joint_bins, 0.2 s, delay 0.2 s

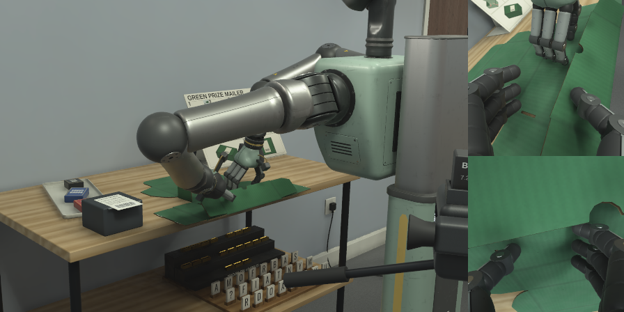R joints 101 13 -111 104 -68 -8 97, 514 -9 784, 24 4 -97, 12 99 7, 59, tips 0 -39 145, 23 38 146, 0 38 147, -23 38 147. L joints 64 78 -105 128 6 0 121, 471 136 823, 53 -77 -36, -82 -36 -44, 58, tips 0 38 145, 23 -37 147, 0 -37 147, -23 -37 147. Torso joints 611. Base. Camera -769 1263 1302, 70 -68 -22, -69 -72 1

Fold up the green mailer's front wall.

128 128 128 128 128 128 128 128 128 127 129 128 128 128 128 128 128 128 128 128 128 128 128 127 128 128 128 88 128 129 128 128 128 128 128 128 128 128 128 128 128 128 128 128
